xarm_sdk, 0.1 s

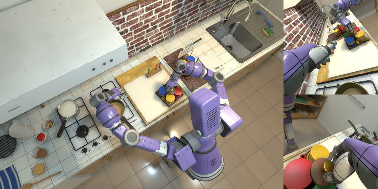R 476 -93 142, 0 1 -100, -38 92 1, 30, tips 15 24 125, 24 71 126, 6 68 126, -10 40 66. L 558 333 299, 0 -10 -100, -31 95 -9, 0, tips 65 -95 80, 23 -80 105, 5 -84 111, -13 -79 106. Base. Camera 96 435 1411, 33 -21 -92, -53 -85 1
right.set_servo_cartesian([476.4, -93.2, 142.0, 179.6, 0.2, -157.5])
right.set_gripper_position(268)
right.move_thumb(14.8, 24.2, 124.6)
right.move_index(24.0, 71.2, 125.6)
right.move_middle(6.1, 67.7, 126.0)
right.move_ring(-9.8, 39.9, 65.8)
left.set_servo_cartesian([558.2, 333.4, 298.8, -174.7, -1.7, -161.8])
left.set_gripper_position(0)
left.move_thumb(64.9, -95.2, 80.0)
left.move_index(22.8, -80.1, 104.7)
left.move_middle(4.9, -84.0, 110.8)
left.move_ring(-13.3, -78.5, 105.7)
base.move(0.0, 0.0, 0.0)

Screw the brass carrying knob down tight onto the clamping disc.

right.set_servo_cartesian([476.0, -95.5, 141.0, 180.1, 0.3, -184.0])
right.set_gripper_position(118)
right.move_thumb(16.8, 36.2, 121.6)
right.move_index(23.0, 60.2, 123.6)
right.move_middle(6.1, 62.7, 123.0)
right.move_ring(-9.8, 39.9, 62.8)
left.set_servo_cartesian([557.7, 332.9, 299.3, -174.7, -1.6, -161.8])
left.move_thumb(64.9, -95.2, 79.9)
left.move_index(22.6, -80.6, 105.1)
left.move_middle(4.9, -84.6, 111.1)
left.move_ring(-13.6, -78.2, 106.2)
base.move(0.1, -0.1, 0.0)
